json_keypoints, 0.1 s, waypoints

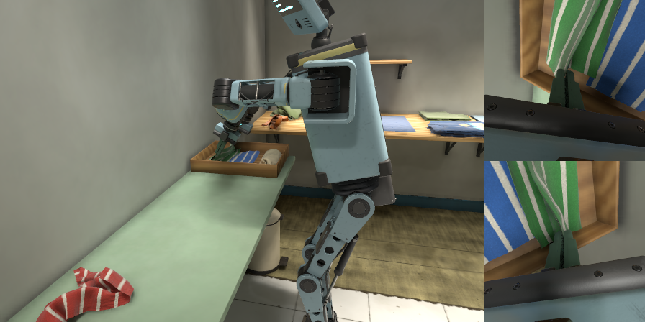R 503 -338 70, 44 1 -90, 90 -2 44, 2. L 503 -107 86, 47 0 -88, -88 1 -47, 2. Base. Camera -32 1307 548, 27 -91 -32, -96 -28 -3
{"right": {"points": [450.4, -339.1, 178.2, 492.6, -337.9, 65.3, 512.6, -338.2, 75.0]}, "left": {"points": [446.7, -106.7, 191.7, 493.3, -106.6, 80.6, 512.9, -106.9, 91.0]}, "base": [0.0, 0.0, 0.000]}

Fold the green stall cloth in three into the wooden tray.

{"right": {"points": [454.0, -338.6, 190.7, 495.2, -337.3, 77.5, 515.5, -337.7, 87.1]}, "left": {"points": [447.2, -105.9, 200.3, 496.4, -105.5, 90.2, 516.3, -105.8, 101.5]}, "base": [0.0, -0.2, 0.000]}
